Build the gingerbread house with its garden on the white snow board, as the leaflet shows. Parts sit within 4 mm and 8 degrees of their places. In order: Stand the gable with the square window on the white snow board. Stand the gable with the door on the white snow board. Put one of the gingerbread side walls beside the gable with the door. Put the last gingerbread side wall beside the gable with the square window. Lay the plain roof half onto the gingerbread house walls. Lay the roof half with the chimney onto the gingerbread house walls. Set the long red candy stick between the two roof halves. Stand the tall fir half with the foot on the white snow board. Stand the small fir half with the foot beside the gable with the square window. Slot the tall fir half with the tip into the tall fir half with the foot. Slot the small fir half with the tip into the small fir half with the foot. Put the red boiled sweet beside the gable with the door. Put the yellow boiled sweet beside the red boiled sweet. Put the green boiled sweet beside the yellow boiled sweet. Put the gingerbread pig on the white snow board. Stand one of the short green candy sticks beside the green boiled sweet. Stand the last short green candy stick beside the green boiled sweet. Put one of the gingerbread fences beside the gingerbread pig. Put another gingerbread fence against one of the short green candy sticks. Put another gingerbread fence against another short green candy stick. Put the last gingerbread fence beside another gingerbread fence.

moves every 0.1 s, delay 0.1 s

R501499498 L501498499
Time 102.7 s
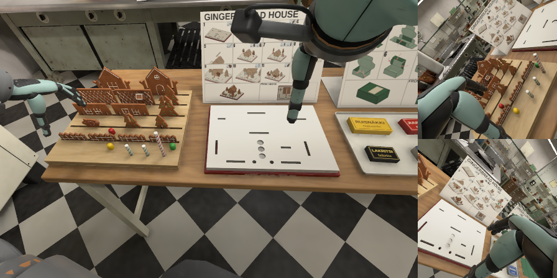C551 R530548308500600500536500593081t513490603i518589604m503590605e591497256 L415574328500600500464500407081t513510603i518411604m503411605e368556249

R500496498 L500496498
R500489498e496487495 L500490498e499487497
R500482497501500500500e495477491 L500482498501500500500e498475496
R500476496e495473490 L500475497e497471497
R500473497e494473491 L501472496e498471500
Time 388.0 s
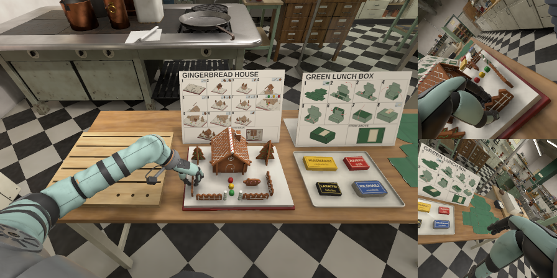C546 R625552282499600499573501569081t513490603i518589604m503590605e625520194 L484647341507600500400507495012t513473604i517450606m503448605e405602293

Li500498500
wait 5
L499499499
hold
hold
L499485499t500503500i500497499m500497500
L499471499t500509500i500491499m500491500
L499464499t500513500i500487500m500487500
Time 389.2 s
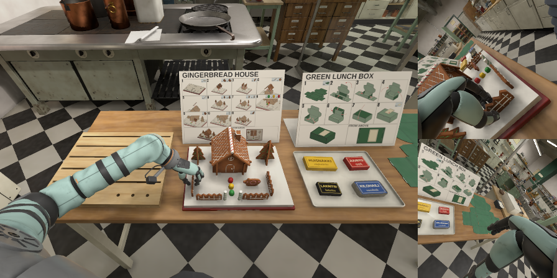C546 R625552282499600499573501569081t513490603i518589604m503590605e625520194 L484643341507600500400507495016t513475604i517447605m503446605e403599294

L498459499
L494454499
L490450499e487473510
L484450498499500500500e484471506
L479451498e481467502
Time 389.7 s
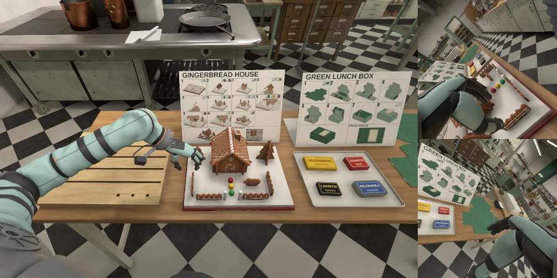C546 R625552282499600499573501569081t513490603i518589604m503590605e625520194 L480619340506600500400506495039t513486604i517435605m503434605e395585299

L475454498e480467497
L474460497
L478470497
L485480498
L492489499
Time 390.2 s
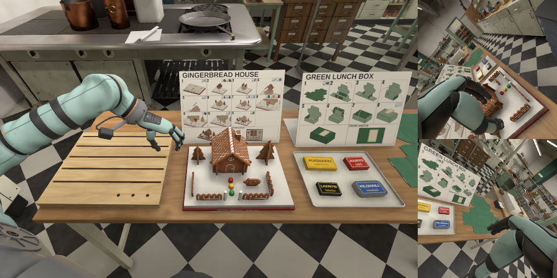C546 R625552282499600499573501569081t513490603i518589604m503590605e626520194 L468598339506600500400506495040t513487604i517435605m503434605e387570297

hold
hold
hold
hold
hold
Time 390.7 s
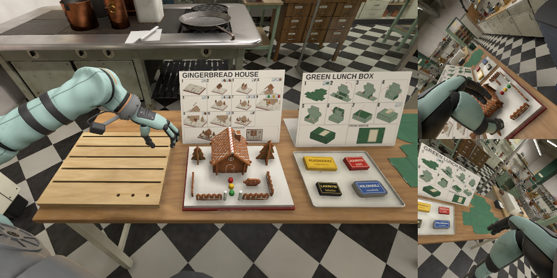C546 R625552282499600499573501569081t513490603i518589604m503590605e626520194 L467597339506600500400506495040t513487604i517435605m503434605e386569296

hold
hold
hold
hold
hold
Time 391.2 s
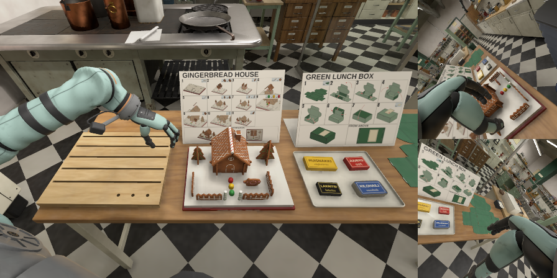C546 R625552282499600499573501569081t513490603i518589604m503590605e626520194 L467597339506600500400506495040t513487604i517435605m503434605e386570296

hold
hold
hold
hold
hold
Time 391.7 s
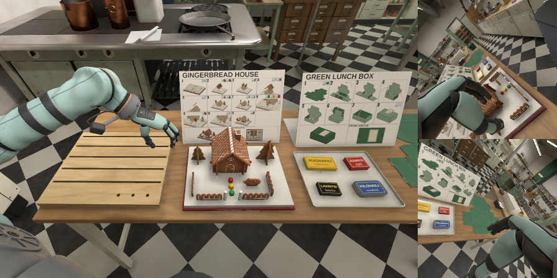C546 R625552282499600499573501569081t513490603i518589604m503590605e626520194 L467597339506600500400506495040t513487604i517435605m503434605e386570296

done
